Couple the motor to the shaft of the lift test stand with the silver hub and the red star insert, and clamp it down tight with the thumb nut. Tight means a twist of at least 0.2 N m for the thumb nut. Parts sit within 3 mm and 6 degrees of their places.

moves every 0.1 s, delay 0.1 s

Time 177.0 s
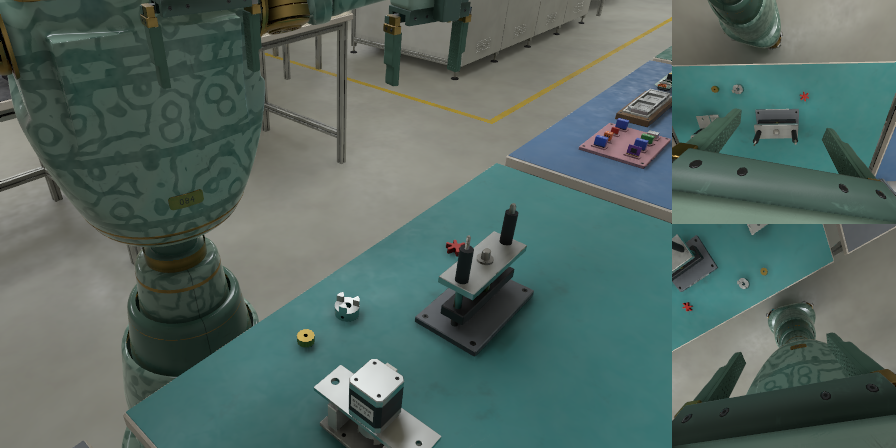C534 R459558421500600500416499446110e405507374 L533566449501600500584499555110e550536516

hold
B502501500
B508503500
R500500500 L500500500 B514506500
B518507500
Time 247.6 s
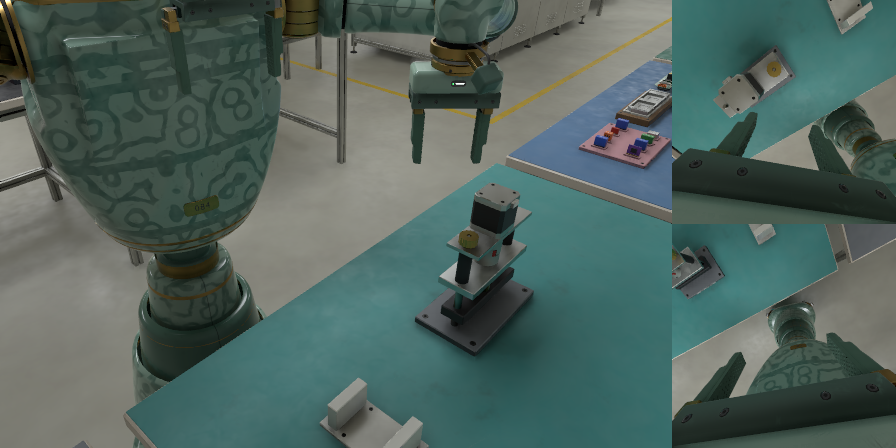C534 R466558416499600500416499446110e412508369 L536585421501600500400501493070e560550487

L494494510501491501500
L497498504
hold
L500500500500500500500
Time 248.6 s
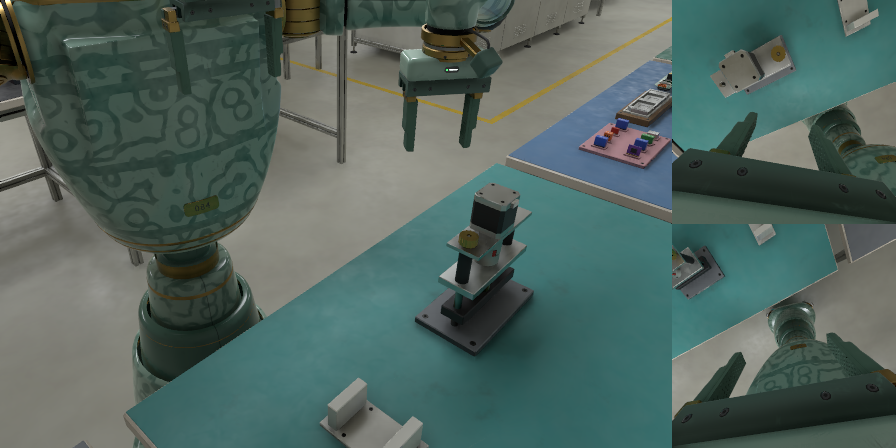C534 R466558416499600500416499446110e412507369 L535583424500600501401501485070e560548489

done
